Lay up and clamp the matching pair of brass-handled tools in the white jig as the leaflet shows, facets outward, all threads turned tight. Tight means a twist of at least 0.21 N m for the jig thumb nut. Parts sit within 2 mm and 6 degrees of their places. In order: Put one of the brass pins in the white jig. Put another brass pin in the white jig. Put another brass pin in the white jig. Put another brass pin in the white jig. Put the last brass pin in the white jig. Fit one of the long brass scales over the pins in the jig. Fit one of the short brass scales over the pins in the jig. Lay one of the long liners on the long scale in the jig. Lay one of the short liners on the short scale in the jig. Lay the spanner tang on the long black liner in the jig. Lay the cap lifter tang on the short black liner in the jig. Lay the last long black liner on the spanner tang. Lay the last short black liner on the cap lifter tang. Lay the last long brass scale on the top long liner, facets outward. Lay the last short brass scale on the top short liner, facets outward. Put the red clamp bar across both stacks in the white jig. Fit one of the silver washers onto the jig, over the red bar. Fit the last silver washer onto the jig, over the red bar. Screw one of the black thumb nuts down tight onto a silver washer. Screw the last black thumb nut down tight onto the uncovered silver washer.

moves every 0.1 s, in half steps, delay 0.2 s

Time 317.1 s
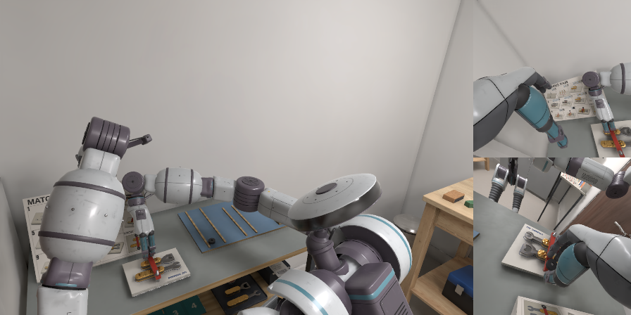C524 R420702490500600500535500406035t521530653i533585655m509586654e515659523 L405609448489597523571524433119t522514652i530370654m506370654e426646338

Rt500506500i500495500m500495500e500492500
hold
Rt500505500i500495500m500495500e503486501
R500500500500502500500t500500499i500495500m500495500
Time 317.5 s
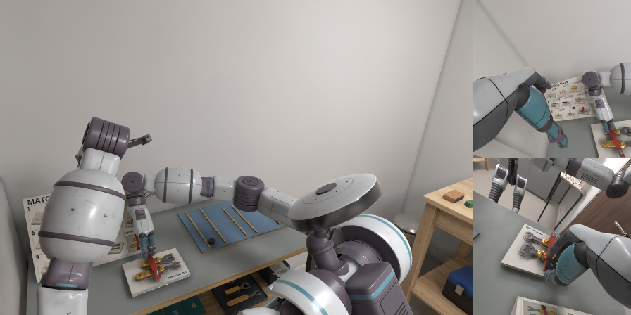C524 R419702490500600500535500406027t521534654i533581655m509582654e515658523 L405609448489597523571524433119t522514652i530370654m506370654e426646338

R499500498500506500500i500495500m500495500
R500502500500510500500t500499500i500495500m500499500e510496512
R500500500500524500500t500507499i500499499m500499499e523492528
R498500501500542500500t501514497i499496498m500496497
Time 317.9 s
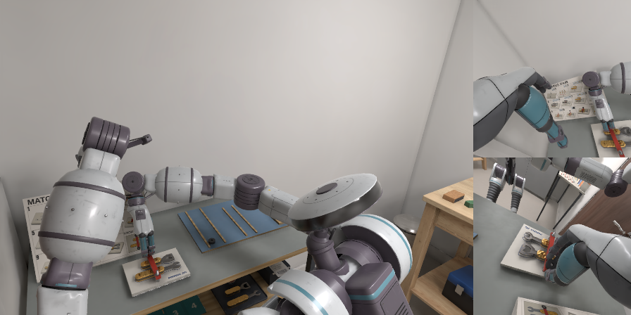C524 R420702489500600500531500405024t521533653i534577655m509578655e516656525 L405609448489597523571524433119t522514652i530370654m506370654e426646338

R499500503498568501500t502519495i499493497m500492497
R498500501499590503500t501512497i499494498m500495498
R500498500499598503500
R500498500498598504500t502514497i498492498m500495498e587462573
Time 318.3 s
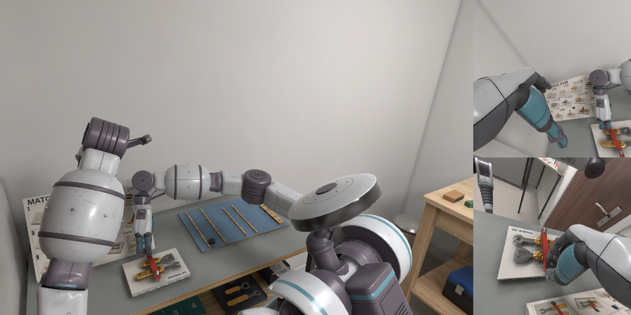C524 R419702490501600501485501401020t521537653i534577654m509577654e527656538 L405609448489597523571524433119t522514652i530370654m506370654e426646338

R498498501498590504500t502516496m499494498
R498498501498582504500e558428532
R497498499498574504500
R497496499499570503500m500495498e533406496
